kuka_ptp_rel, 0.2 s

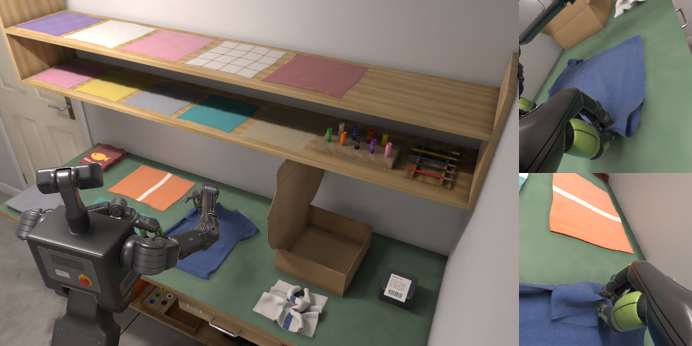R joints 60 12 -51 46 65 -52 -28, 668 -70 31, 5 6 -100, 70 71 8, 0, tips 16 44 121, 20 57 125, 4 56 124, -13 54 122, -28 55 109. L joints 41 35 -61 115 58 -59 -5, 389 13 45, 2 -9 -100, -34 94 -9, 0, tips 16 -42 122, 21 -56 124, 5 -57 124, -13 -54 122, -28 -55 109. Torso joints 440. Base. Camera -770 -841 1384, 77 25 -58, 31 -95 0

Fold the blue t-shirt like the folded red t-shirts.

R: PTP_REL {A1 -1.15, A2 2.81, A3 1.17, A4 4.31, A5 0.92, A6 -0.30, A7 -0.15}
L: PTP_REL {A1 1.24, A2 -1.86, A3 -0.36, A4 0.59, A5 -1.22, A6 -2.38, A7 2.37}
L: GRIP(0.4)
